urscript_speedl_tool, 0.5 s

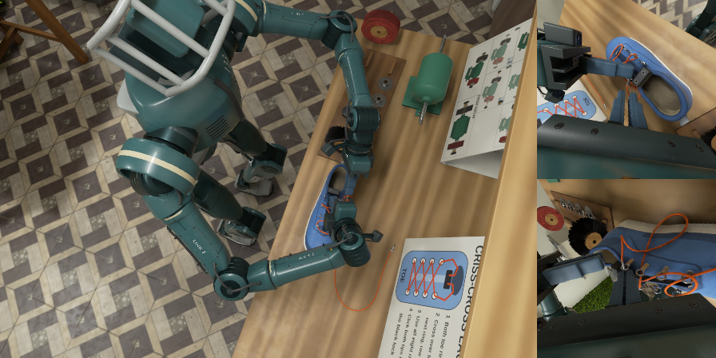R 70 1131 317, -16 65 74, -14 73 -67, 2. L 111 1113 347, -15 80 -58, -12 57 81, 8. Base. Camera 1252, -9 94 32, 100 10 0

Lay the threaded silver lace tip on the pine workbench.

speedl(in_tool([-0.025, -0.013, -0.004, 0.02, -0.24, 0.42]), a=5) # right
rq_move(254) # right
speedl(in_tool([-0.001, 0.002, -0.051, 0.00, 0.00, 0.00]), a=5) # left
rq_move(234) # left
set_base([0.000, 0.000, 0.000])
